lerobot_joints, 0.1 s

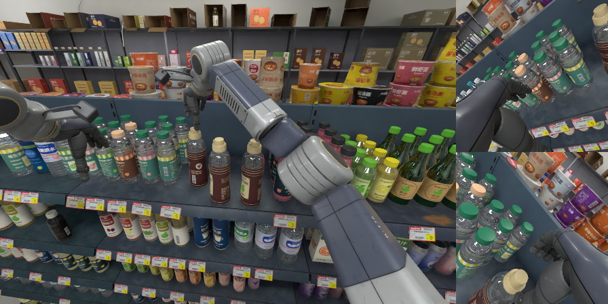R joints -6 109 -58 28 55 -74 17, 721 14 258, 21 6 -98, 94 25 22, 67, tips 15 6 124, 21 88 126, 4 87 126, -12 88 122, -28 89 109. L joints 50 98 -50 91 67 -91 35, 565 251 223, 21 0 -98, -98 0 -21, 96, tips 15 12 123, 21 -106 124, 4 -106 125, -13 -107 122, -28 -104 102. Torso joints 820. Camera 127 -10 458, 87 -13 -48, -15 -99 0
{"right_j1.pos": -5.5, "right_j2.pos": 108.6, "right_j3.pos": -57.7, "right_j4.pos": 28.4, "right_j5.pos": 55.1, "right_j6.pos": -73.7, "right_j7.pos": 16.8, "right_grip.pos": 69, "right_thumb_x.pos": 15.0, "right_thumb_y.pos": 5.9, "right_thumb_z.pos": 124.5, "right_index_x.pos": 20.8, "right_index_y.pos": 87.8, "right_index_z.pos": 125.7, "right_middle_x.pos": 4.3, "right_middle_y.pos": 87.4, "right_middle_z.pos": 125.8, "right_ring_x.pos": -12.3, "right_ring_y.pos": 87.9, "right_ring_z.pos": 121.8, "right_little_x.pos": -27.7, "right_little_y.pos": 88.7, "right_little_z.pos": 109.4, "left_j1.pos": 50.2, "left_j2.pos": 97.8, "left_j3.pos": -50.4, "left_j4.pos": 90.7, "left_j5.pos": 67.1, "left_j6.pos": -90.7, "left_j7.pos": 34.9, "left_grip.pos": 100, "left_thumb_x.pos": 15.1, "left_thumb_y.pos": 12.0, "left_thumb_z.pos": 123.1, "left_index_x.pos": 21.1, "left_index_y.pos": -105.6, "left_index_z.pos": 124.2, "left_middle_x.pos": 4.0, "left_middle_y.pos": -106.2, "left_middle_z.pos": 125.3, "left_ring_x.pos": -12.5, "left_ring_y.pos": -106.9, "left_ring_z.pos": 121.5, "left_little_x.pos": -28.1, "left_little_y.pos": -104.4, "left_little_z.pos": 102.2, "t1.pos": 819.8}

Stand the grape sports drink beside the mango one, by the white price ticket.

{"right_j1.pos": -6.5, "right_j2.pos": 108.8, "right_j3.pos": -57.8, "right_j4.pos": 26.5, "right_j5.pos": 54.9, "right_j6.pos": -72.5, "right_j7.pos": 15.9, "right_grip.pos": 70, "right_thumb_x.pos": 15.0, "right_thumb_y.pos": 6.0, "right_thumb_z.pos": 124.5, "right_index_x.pos": 20.8, "right_index_y.pos": 88.0, "right_index_z.pos": 125.7, "right_middle_x.pos": 3.8, "right_middle_y.pos": 88.0, "right_middle_z.pos": 125.8, "right_ring_x.pos": -12.2, "right_ring_y.pos": 88.1, "right_ring_z.pos": 121.8, "right_little_x.pos": -27.1, "right_little_y.pos": 89.3, "right_little_z.pos": 109.4, "left_j1.pos": 50.1, "left_j2.pos": 97.8, "left_j3.pos": -50.5, "left_j4.pos": 90.7, "left_j5.pos": 67.0, "left_j6.pos": -90.7, "left_j7.pos": 35.0, "left_grip.pos": 100, "left_thumb_x.pos": 15.1, "left_thumb_y.pos": 12.0, "left_thumb_z.pos": 123.1, "left_index_x.pos": 21.1, "left_index_y.pos": -105.6, "left_index_z.pos": 124.2, "left_middle_x.pos": 4.0, "left_middle_y.pos": -106.2, "left_middle_z.pos": 125.3, "left_ring_x.pos": -12.5, "left_ring_y.pos": -106.9, "left_ring_z.pos": 121.5, "left_little_x.pos": -28.1, "left_little_y.pos": -104.4, "left_little_z.pos": 102.2, "t1.pos": 819.8}
